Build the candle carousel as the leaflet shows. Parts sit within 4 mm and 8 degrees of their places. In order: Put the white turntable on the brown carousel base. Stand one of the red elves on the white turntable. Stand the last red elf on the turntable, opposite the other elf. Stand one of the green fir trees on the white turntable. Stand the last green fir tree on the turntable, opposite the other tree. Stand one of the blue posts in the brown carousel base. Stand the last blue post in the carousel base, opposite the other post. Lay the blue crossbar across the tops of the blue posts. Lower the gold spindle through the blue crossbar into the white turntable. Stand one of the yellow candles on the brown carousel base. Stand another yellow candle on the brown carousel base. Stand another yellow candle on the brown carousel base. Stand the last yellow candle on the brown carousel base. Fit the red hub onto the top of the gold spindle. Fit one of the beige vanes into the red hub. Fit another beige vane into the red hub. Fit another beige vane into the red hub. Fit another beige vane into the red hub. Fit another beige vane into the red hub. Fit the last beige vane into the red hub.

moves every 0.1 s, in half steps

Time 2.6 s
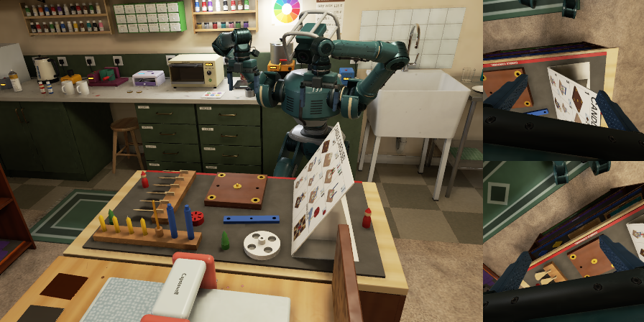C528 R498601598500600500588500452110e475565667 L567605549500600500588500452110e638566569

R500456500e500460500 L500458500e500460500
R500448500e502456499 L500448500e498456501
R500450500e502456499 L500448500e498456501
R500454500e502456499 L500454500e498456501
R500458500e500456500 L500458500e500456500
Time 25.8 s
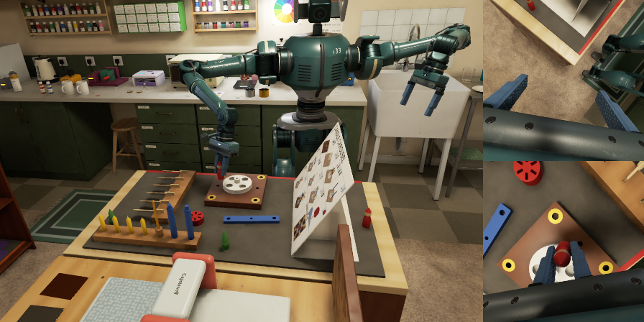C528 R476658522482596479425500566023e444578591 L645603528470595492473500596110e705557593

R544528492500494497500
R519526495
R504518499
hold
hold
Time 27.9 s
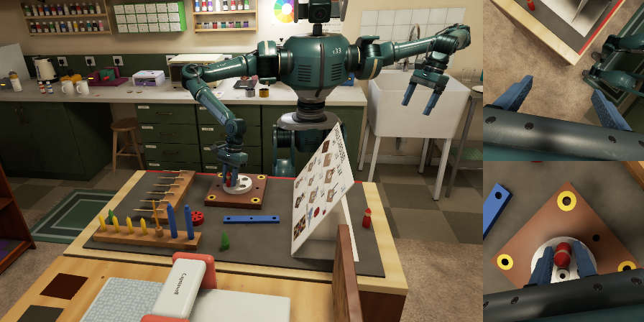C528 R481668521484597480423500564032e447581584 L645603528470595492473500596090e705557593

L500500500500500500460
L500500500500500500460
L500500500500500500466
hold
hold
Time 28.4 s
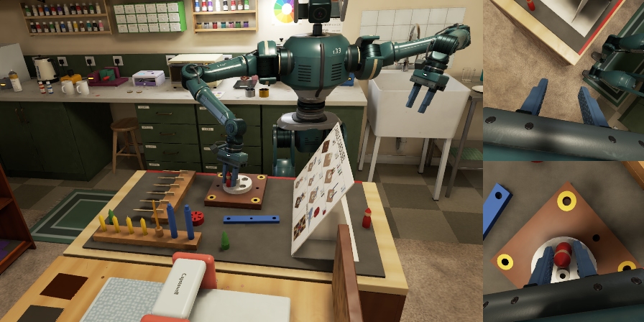C528 R481668521484597480423500564032e447581584 L645603528470595492473500596045e705557593

hold
hold
hold
R500490500 L495506494
R500474500 L485516484500498500500
R500450500 L470530468498492501500
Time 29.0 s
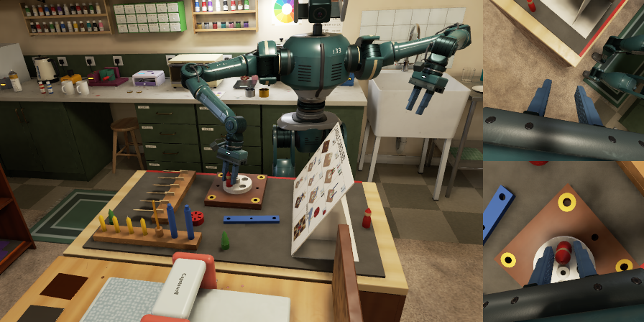C528 R481664521484597480423500564032e447580584 L643605525470595491472500596038e704556591

R500424500 L457546450500488503500
R507406500498494501500 L447558437500484503500
R520398503498488501500 L443564433498480504500
R535398503498480501500e497474510 L440566432498478504500e453492425
R546400505498474501500e502472499 L442564431496478505500e450498428
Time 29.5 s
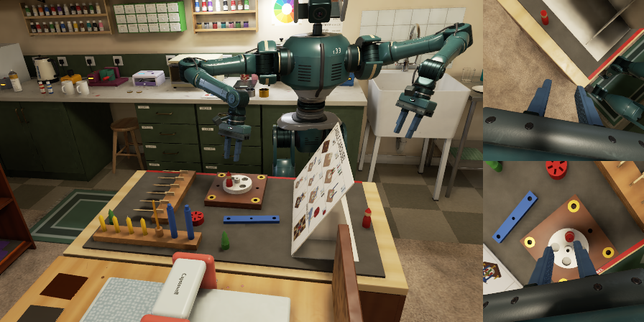C528 R487639521485596476416501555032e445575590 L628621509470594486457499590038e695553574

R555402506498472501500 L441564429496476505500e443504425
R556406507498470501500 L441564429496474505500
R556406505498470501500 L441564429495474504500
R554408504498472501500 L442564431495476504500
R549414505498476501500 L441564429496476505500
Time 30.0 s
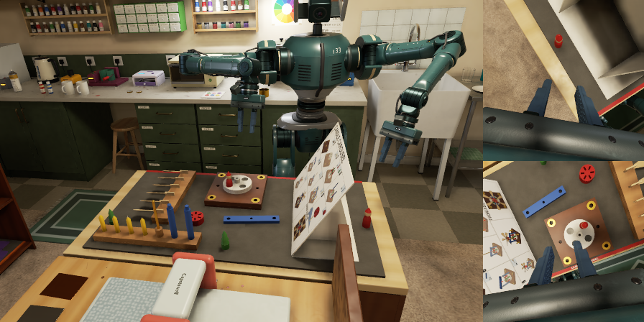C528 R501614523490595471405500532032e446568586 L613637491470592477439500579038e678557555

R542430506498482501500 L442564431496476505500
R532446503497488500500 L442564431495476504500
R521466501499494498500 L444562430496480501500
R508482501 L450554438496484501500
L457546447497486502500
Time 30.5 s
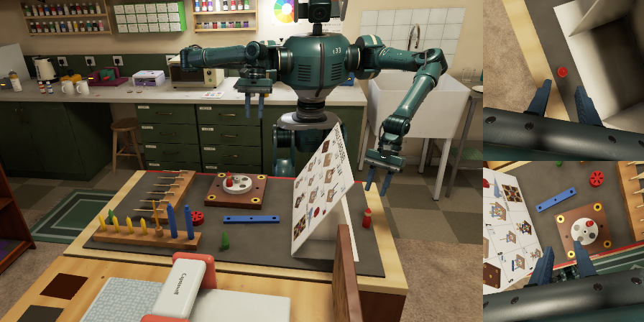C528 R507603524493595469403500524032e449564582 L598653474472591470426500567038e658568542

R500498500 L471534462
L479522473498494501500
L489512486
hold
L499500498
hold
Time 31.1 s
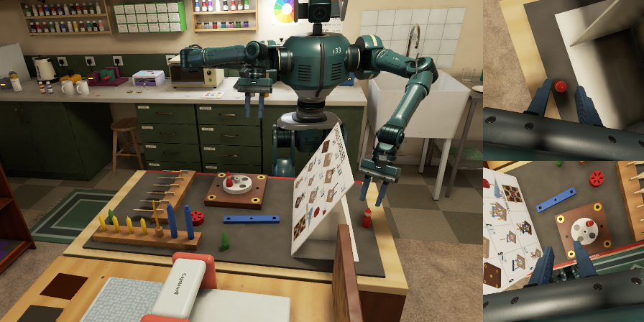C528 R507603524493595469403500524032e449564582 L594657469473591468423499564038e651575540

hold
L500514497497500500500
L498530494
L498550497497500500500
L499558498
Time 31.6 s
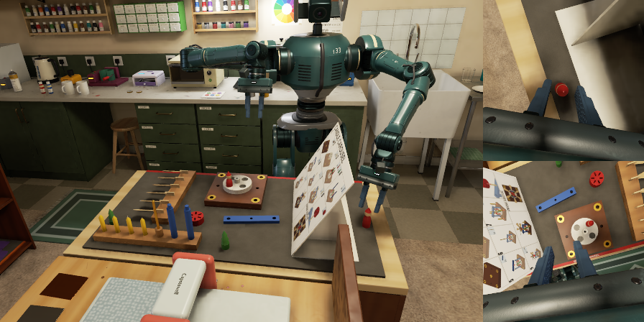C528 R507603524493595469403500524032e449564582 L594665468473590466423501564038e649578540

L500558500
L500548500
L500536500
L500524500
L500512500
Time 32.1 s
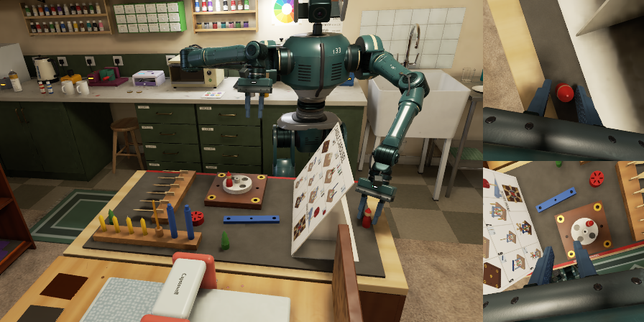C528 R507603524493595469403500524032e449564582 L594675468473590466423501564038e646587540

hold
hold
hold
L500500500500500500461
hold
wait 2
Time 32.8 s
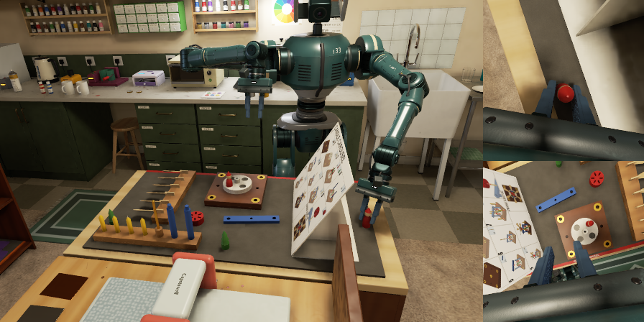C528 R507603524493595469403500524032e449564582 L594675468473590466423501564023e646587540

hold
hold
L500490500
L500472500e502470496
L502444499e509450496
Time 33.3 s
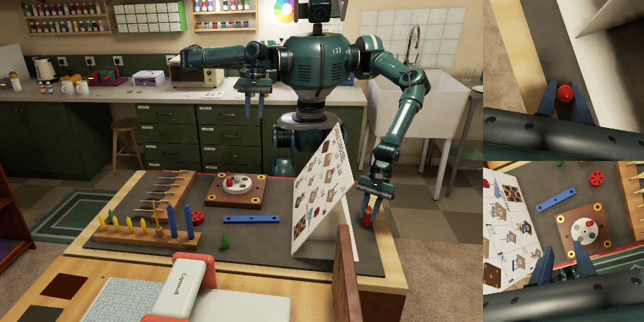C528 R507603524493595469403500524032e449564582 L594671468473590466423501564022e646585539

Re500494503 L500414500e522438499
L500396500e525432503
L500384500e523426507
L501388502
L500388500
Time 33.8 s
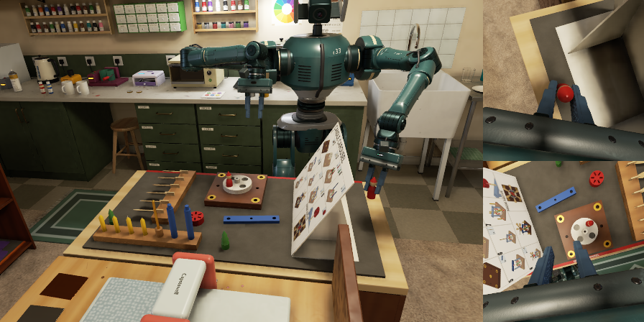C528 R507603524493595469403500524032e449563582 L594643468473590466423501564022e652567541

R502498499 L498384501502502499500
L495388504502506499500
L486390511500512500500
L473394521500516500500
L457406536500520500500
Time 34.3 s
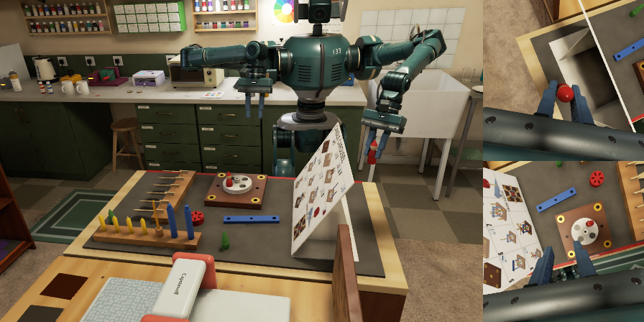C528 R507603524493595469403500524032e449563582 L590614472470590469429501571022e655553545

L441422551500522500500
L429444562500522500500e483458511
L418460570500524500500
L415482573501522502500
L414498571501520502500
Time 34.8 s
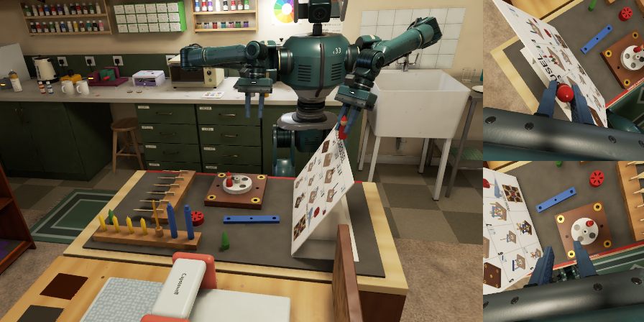C528 R507603524493595469403500524032e449563582 L570603489464590475445501584022e650544547

L428514560500518500500
L448534545500514500500
L468542527501508502500
L487538513501504502500
L497524502500502500500
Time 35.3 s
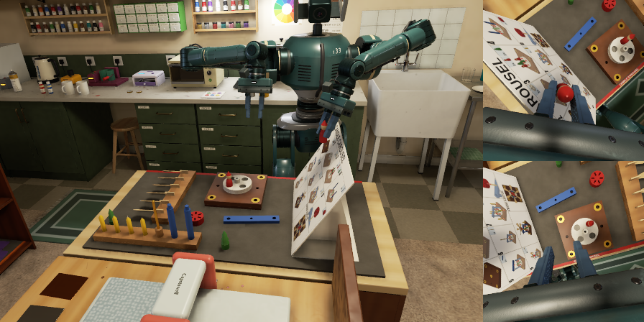C528 R507603524493595469403500524032e449563582 L560611497462590479453501588022e645545545

hold
hold
hold
B499499501
B498496503
B496492507
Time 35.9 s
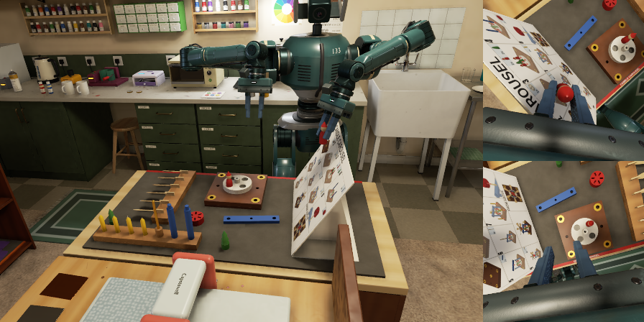C528 R507603524493595469403500524032e448563582 L560612498462590479452501588022e644546546

B494488511
B492484515
B490480518
B489476521
B487473525
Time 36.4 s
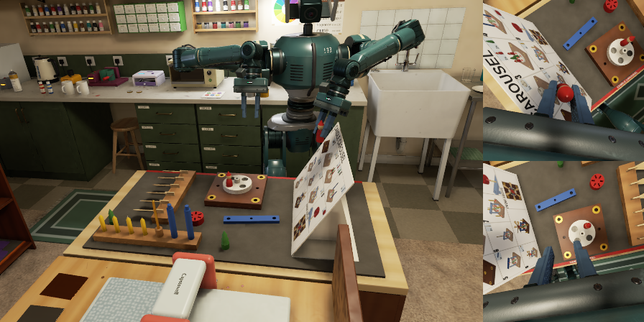C528 R503603525495595469402500518032e442563579 L558612502464590476447501585022e640546554

B486471528
B484467530
B483465532
B483463534
B483462535
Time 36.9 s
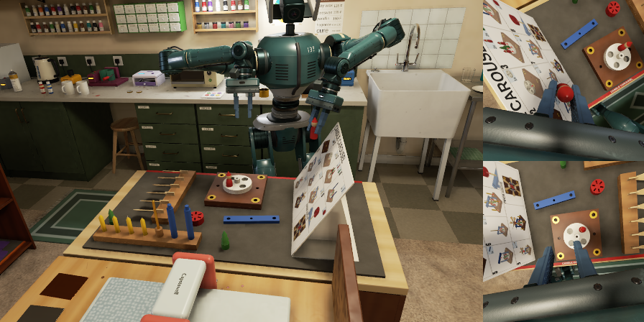C528 R497603525498595469400500506032e431563572 L554612508467590472438501578022e630546569

B482460536
B481459537
B481460537
B481460536
B482461535
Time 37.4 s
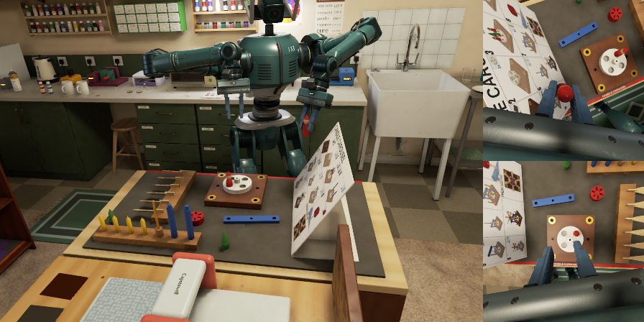C528 R490603524503595469400500493032e418563562 L549612515471590468428501569022e616546585

B483462534
L500500500 B483463534
B483465532
B484468530
B486471527
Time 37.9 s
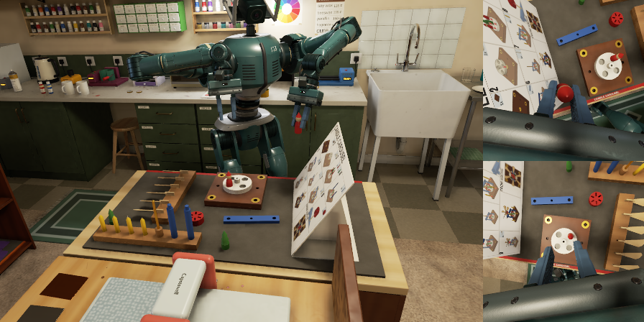C528 R484603523506595469402500481032e408563552 L543612521475590465420501560022e601546598

B488474524
B489478521
B491481518
B493485514
B495489510
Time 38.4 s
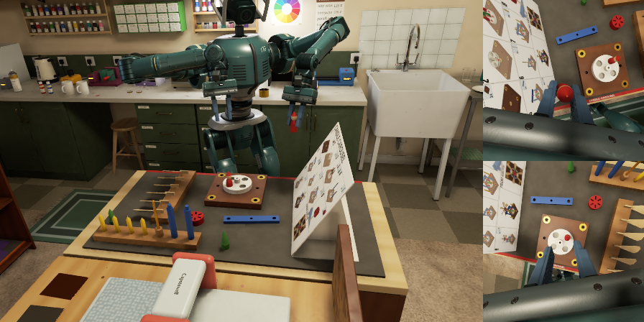C528 R481603521508595470403500475032e402563544 L540612523477590463416501555022e592546606

B496493506
hold
hold
hold
hold
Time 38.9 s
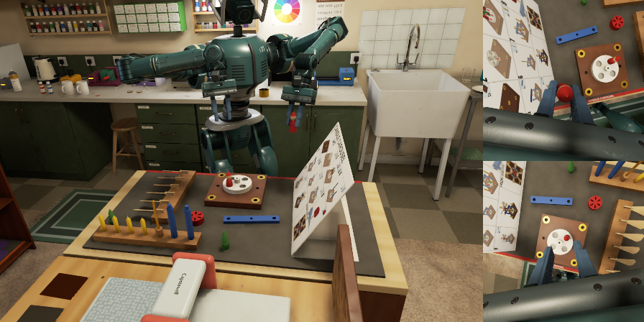C528 R480603521509595470403500474032e401563544 L540612524477590463416501554022e590546607

hold
hold
L488512501500502500500
L474526505500504500500
L452548509500508500500
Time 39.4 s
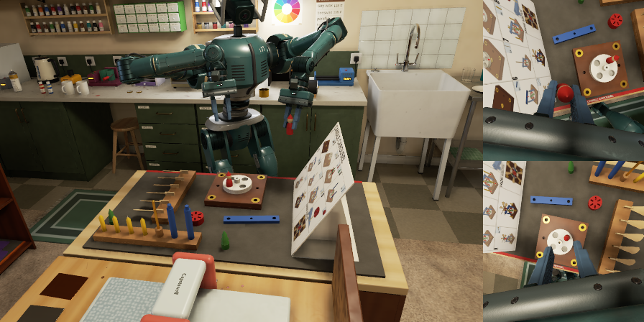C528 R480603521509595470403500474032e401563544 L536615524477590463417501556022e589547605

L437562510500512500500
L427572510500516500500
L424576513500520500500
L424576513500522500500
L423574514500522500500
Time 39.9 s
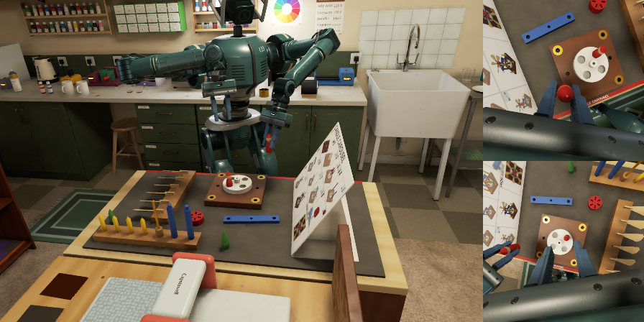C528 R480603521509595470403500474032e401563544 L517635527471590468427501569022e581555596

L424574513500520500500
L423576514500520500500
L427572513500518500500
L433570511500516500500
L450564508498512501500
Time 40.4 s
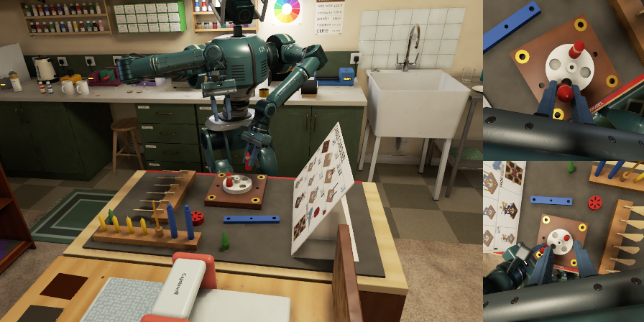C528 R480603521509595470403500474032e401563544 L498654530467591474440501580022e568569589

L466558506498510501500
L482542503e488540494
L496528501500502500500e496530498
L500512500e504516502
hold
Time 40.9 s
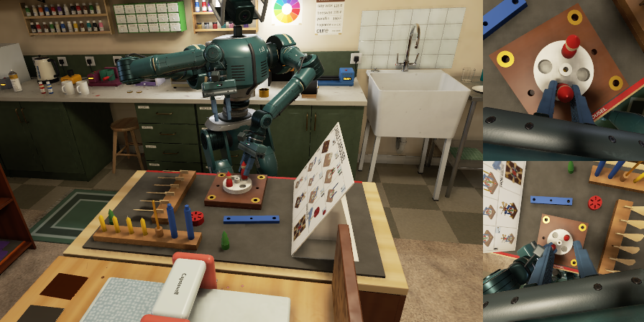C528 R480603521509595470403500474032e401563544 L495662531465590474443501582022e565578587

hold
L500500500
hold
L502502499
L503506500
L503508500
L500512500
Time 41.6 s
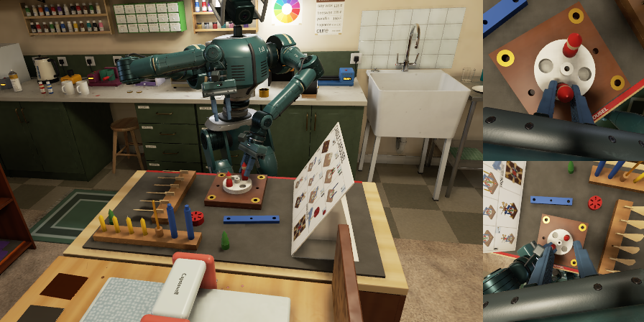C528 R480603521509595470403500474032e401563544 L495663531465590475442501582022e565578587

L500518500
L500522500
L500514500
hold
hold
hold
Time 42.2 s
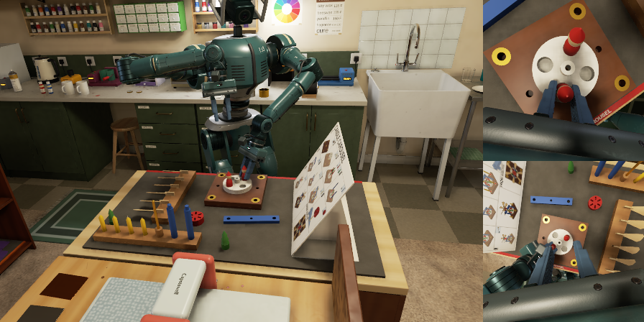C528 R480603521509595470403500474032e401563544 L495667531465590474442501582022e564581587

R500500500500500500506 L500502500500500500510
hold
hold
hold
R492504496 L500490500
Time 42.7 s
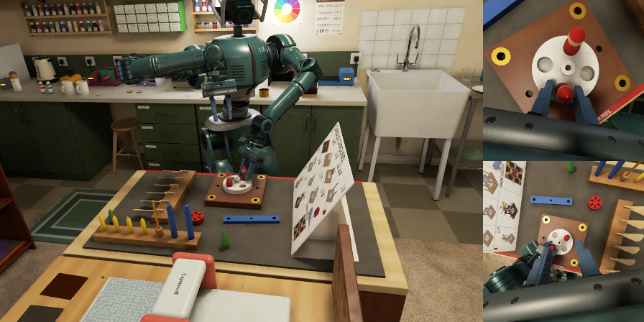C528 R480603521509595470403500474038e401563544 L495667531465590474442501582032e564581587

R478514491500502500500 L500474500
R454526482500504500500 L502448499
R429540474500506500500 L500424500
R414550467501508502500 L513414507
R408554465503510500500 L538416524502498499500
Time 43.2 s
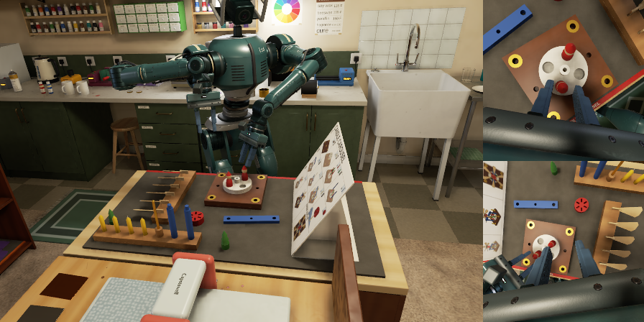C528 R464613515507595470402500479038e391570551 L497650532466590474442501582032e568571588

R406554463503512500500 L568430539
R406554463501512502500 L585446548503496498500
R406552463501512502500 L593458555503496498500
R406554463500514500500 L595462555503496498500e579452560
R408554465500514500500 L595462555503496498500
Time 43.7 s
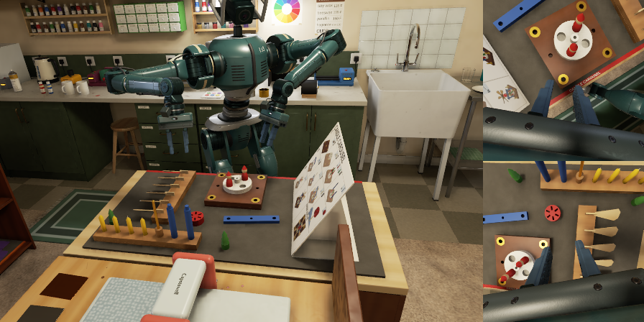C528 R440627505504596471400501490038e379577566 L519637545468591474439501580032e588557600

R405554465501514502500 L595462555505496496500
R408552465501514502500 L595462555505494496500
R406552463501514502500e491512524 L595462555503494498500
R406552463500514500500 L595462555503494498500
R409552464500514500500 L595462555505496496500e555486594
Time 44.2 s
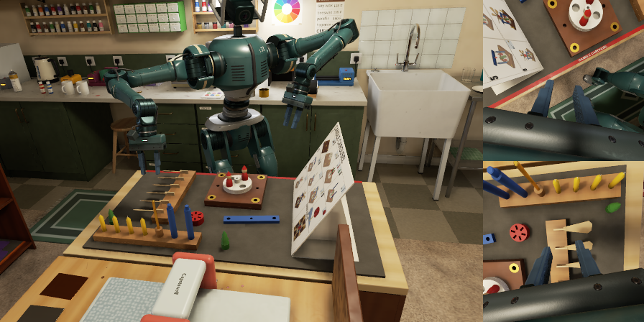C528 R416641495500596472400501503038e376580574 L544626559472593475435501576032e606550622

R406554466501514502500 L597462557505496496500e548486599
R408554465501512502500 L595462555505496496500
R409552464500512500500 L594462554505494496500
R409552464500510500500 L597462554
R420544468500508500500 L595462555503496498500
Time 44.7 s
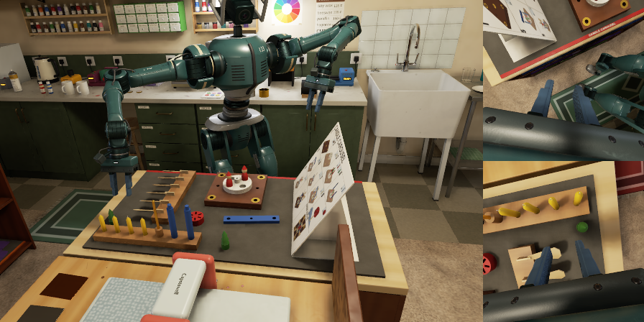C528 R391655486497596474401500513038e377579571 L568615574475594476433501574032e617550649

R432538474501506502500 L598462556503496498500
R451528479500504500500 L596462553503496498500e509518591
R466520486500504500500 L596462553503496498500e503518583
R481510492 L585466548503496498500
L573470542503496498500
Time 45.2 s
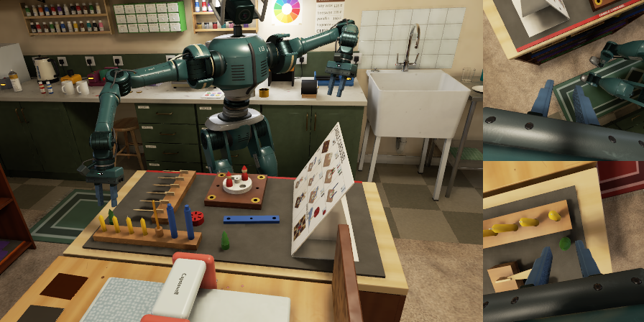C528 R381661482496597474401500516038e380578565 L592606588477595477430501571032e620556672

L556478530
L539486521
R500500500 L521494511
L508498504
hold
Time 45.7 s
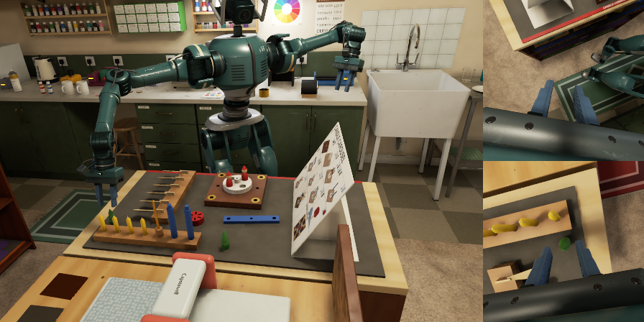C528 R382661482496596474401500516038e380578565 L599603591478595477429500571032e620559678

hold
R500514500 L500500500
R500528500
R502546499
R501554502
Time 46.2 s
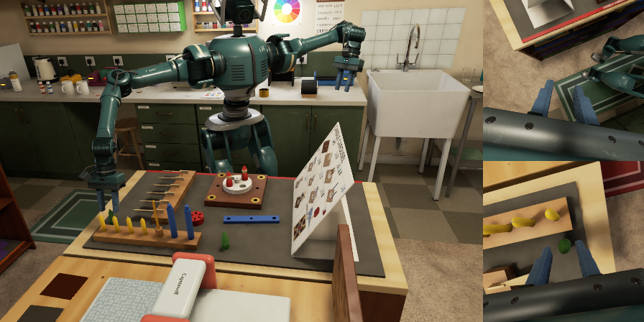C528 R382668482496597474401501517038e382579563 L599603591478595478429500571032e620559678

R501552502
R500544500
R502532499
R500520500
R500510500
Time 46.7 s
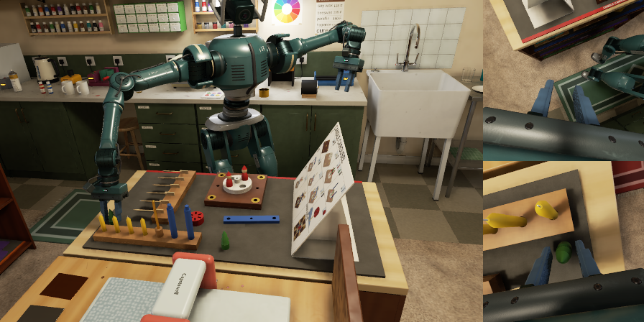C528 R382677482496597474401501517038e385580558 L599603591478595478429500571032e620558678

hold
R500500500
hold
R500498500500500500462
hold
R500500500
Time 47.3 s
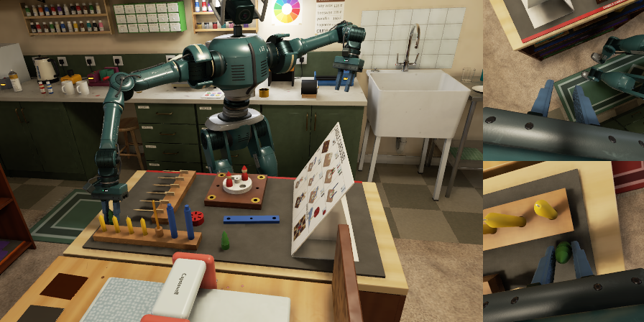C528 R382677482496597474401501517024e385580558 L599603591478595478429500571032e620558678

hold
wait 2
R500498500
R500482500500496500500
R506462501500494500500
R520436510500488500500
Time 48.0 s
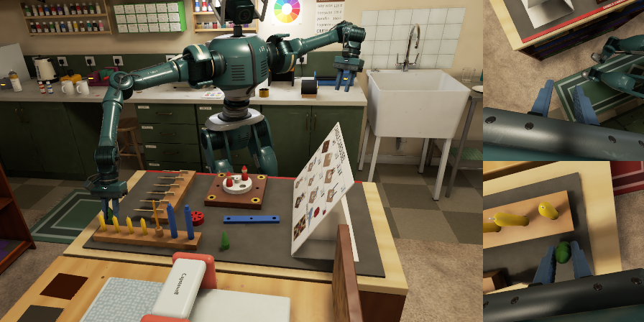C528 R382673482497596474401500514023e384579560 L599603591478595478429500571032e620559678

R540420520500480500500
R562424531500474500500
R580440539502472499500
R595460545502468499500
R601476549502464499500
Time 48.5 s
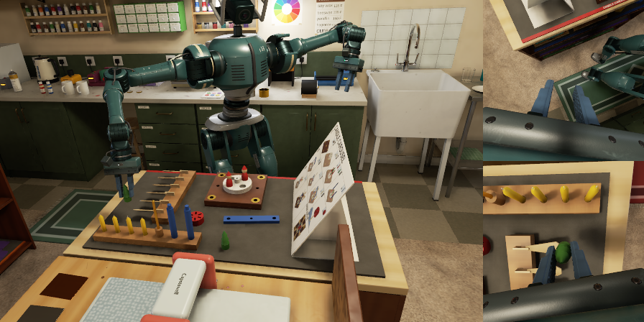C528 R399656490502596474400500491023e376578572 L599603591478595478429500571032e620558678

R602490551502464499500
R605496551502462499500
R602500551500462500500
R602500551500462500500
R599500550502462499500
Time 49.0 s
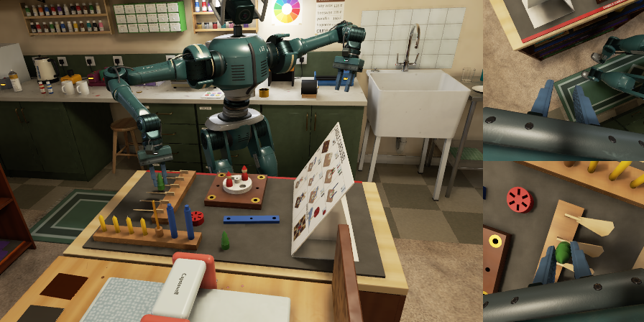C528 R426654504511596476409500459023e376577573 L599603591478595478429500571032e620558678

R600500552502460499500
R600502552502460499500
R599500550502462499500
R602500551500462500500
R603500552499464498500
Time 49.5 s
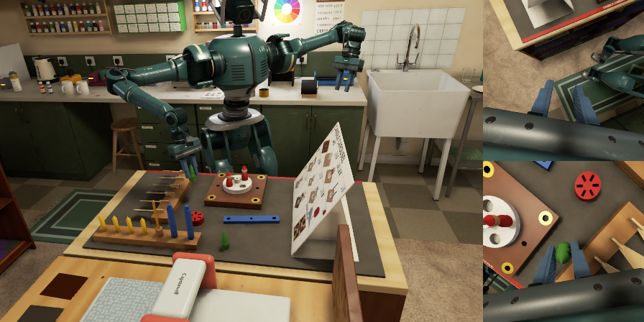C528 R452654517518597482429500429023e380578564 L599603591478595478429500571032e620558678

R604500554500466497500
R601502553502468499500e550504434
R599506550500470500500e562502430
R592512545500474500500e564502433
R572528538502478499500
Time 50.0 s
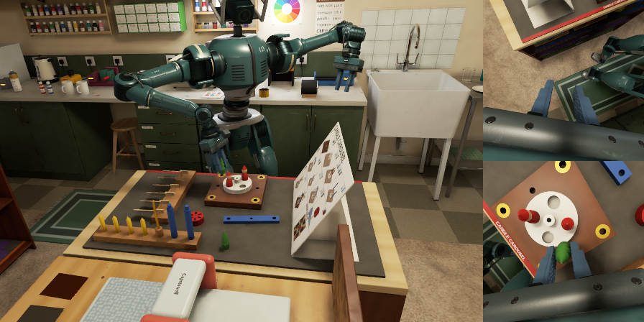C528 R478656531523596488452500412023e394579548 L599603591478595478429500571032e620559678

R547538525500484500500
R523538513
R508528507500496500500
R500514500
R500506500
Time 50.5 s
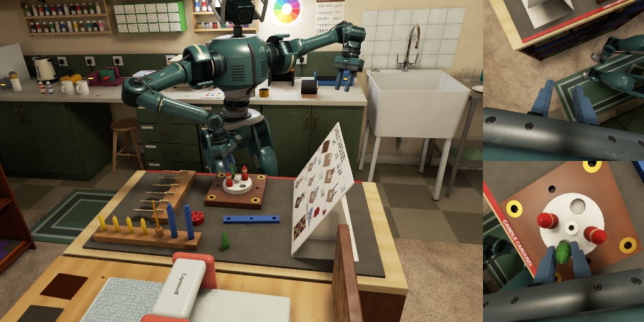C528 R484663535524597490459500409023e401582542 L599603591478595478429500571032e620559678

hold
hold
R499500498
R499504498
R500508497
R500512500
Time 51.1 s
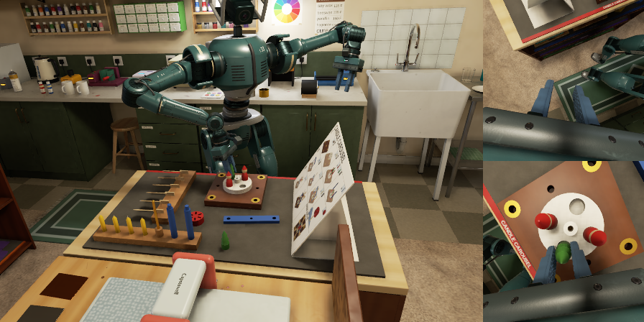C528 R484664534524597490459500409023e402582542 L599603591478595478429500571032e620559678

R500518500
R501522502
R501516502
hold
hold
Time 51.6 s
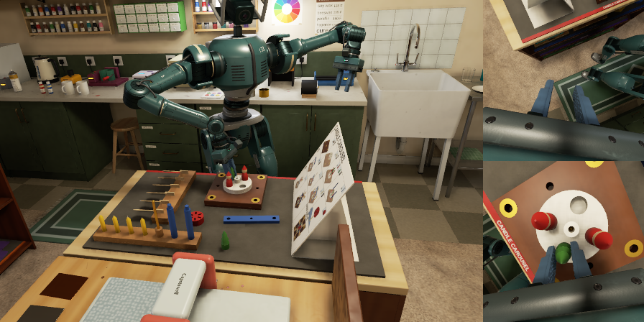C528 R485668534524596490459500409023e403583541 L599603591478595478429500571032e620559678

R500500500500500500515
hold
hold
hold
hold
R500490500
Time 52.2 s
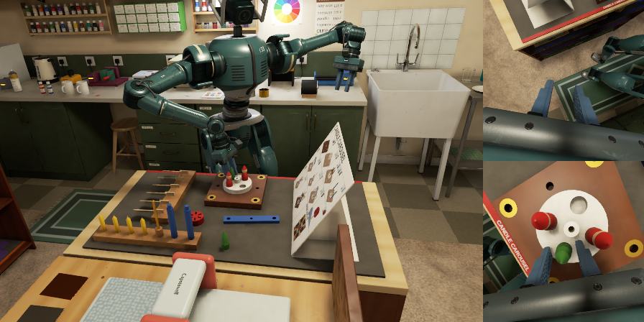C528 R485668534524596490459500409038e403584541 L599603591478595478429500571032e620559678

R500476500
R499452498
R499430498
R500426477499506498500
R499442443499512496500e492478506
